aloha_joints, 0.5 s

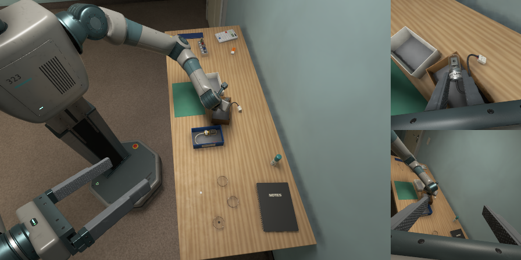R joints 60 25 -18 105 -78 84 -47, 596 -55 1448, 5 95 -32, 90 10 42, 128. L joints 17 51 -32 102 -160 109 119, 476 572 925, -5 60 -80, 100 9 0, 29. Torso joints 906. Camera 798 -62 1864, -32 38 -87, 78 62 -1
[0.299, 0.884, -0.558, 1.785, -2.801, 1.911, 2.077, 0.23, 1.053, 0.444, -0.307, 1.828, -1.364, 1.474, -0.819, 1.00, 0.906]

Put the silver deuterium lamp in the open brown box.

[0.360, 0.907, -0.746, 1.686, -2.751, 1.783, 2.187, 0.19, 1.052, 0.444, -0.306, 1.829, -1.364, 1.474, -0.818, 1.00, 0.906]
